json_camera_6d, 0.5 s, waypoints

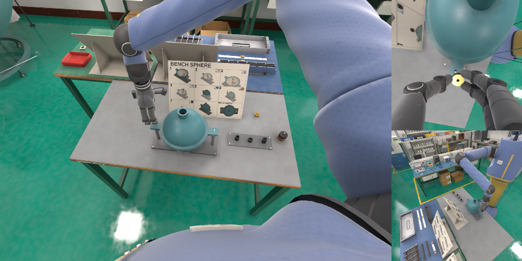R -197 -64 856, 0 58 82, 6 82 -57, 17, tips 0 -21 176, 15 18 178, -15 20 179. Head -13 55. Camera 870, 0 -57 -82
{"arm": {"position": [-0.197, -0.064, 0.856], "rotation": [0.998, -0.049, 0.034, 0.060, 0.816, -0.575], "gripper": 0.017, "thumb": [0.000, -0.021, 0.176], "index": [0.015, 0.018, 0.178], "middle": [-0.015, 0.020, 0.179]}, "head": [-0.233, 0.961]}

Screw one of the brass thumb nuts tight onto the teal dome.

{"arm": {"position": [-0.197, -0.059, 0.874], "rotation": [0.998, -0.046, 0.039, 0.060, 0.821, -0.568], "gripper": 0.003, "thumb": [0.000, -0.014, 0.174], "index": [0.015, 0.013, 0.176], "middle": [-0.015, 0.012, 0.176]}, "head": [-0.233, 0.961]}
